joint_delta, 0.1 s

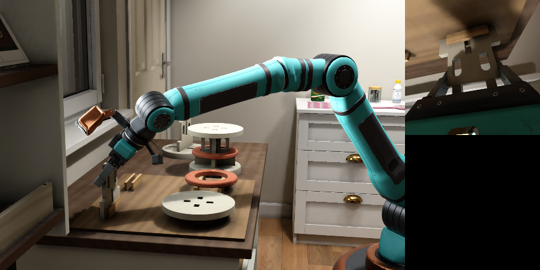R joints -49 31 71 -27 47 45, 778 717 108, 59 17 -79, -29 96 0, 96. Camera -46 1871 515, 42 -89 -21, -90 -43 1

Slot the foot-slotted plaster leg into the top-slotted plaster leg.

R500496469512532479490
